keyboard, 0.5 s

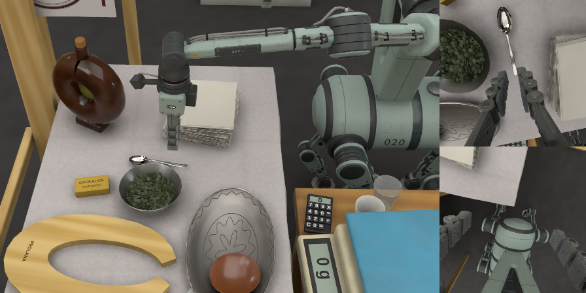R 124 812 1304, 0 100 0, 1 0 100, 116. L -88 962 945, -4 100 1, 8 -1 100, 17. Camera 1814, 1 72 69, 100 -1 0

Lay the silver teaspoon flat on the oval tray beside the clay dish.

L> a18 f44 w2 e1 j1
